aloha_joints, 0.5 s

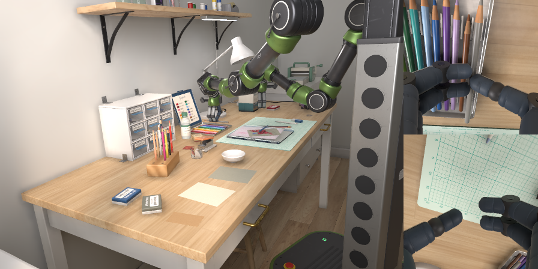R joints -6 19 102 -30 -92 -138, 602 -221 817, 0 0 -100, -71 71 0, 17, tips 0 -18 130, 12 17 131, -12 17 131. L joints -14 47 45 35 -72 118, 731 -1 765, 0 0 -100, 32 -95 0, 0, tips 0 8 129, 12 -7 130, -12 -7 130. Torso joints 500. Base. Camera -530 1089 1188, 75 -59 -28, -63 -77 -6
[-0.242, 0.821, 0.792, 0.608, -1.249, 2.055, 0.00, 0.000, 0.008, 0.129, 0.012, -0.007, 0.130, -0.012, -0.007, 0.130, -0.109, 0.333, 1.776, -0.529, -1.613, -2.407, 0.14, 0.000, -0.018, 0.130, 0.012, 0.017, 0.131, -0.012, 0.017, 0.131, 0.500, 0.000, 0.000, 0.000]

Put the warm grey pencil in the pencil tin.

[-0.242, 0.831, 0.731, 0.619, -1.206, 2.022, 0.00, 0.000, -0.003, 0.122, 0.012, 0.005, 0.121, -0.012, 0.005, 0.121, -0.109, 0.333, 1.776, -0.529, -1.613, -2.407, 0.14, 0.000, -0.018, 0.130, 0.012, 0.017, 0.131, -0.012, 0.017, 0.131, 0.500, 0.000, 0.000, 0.000]
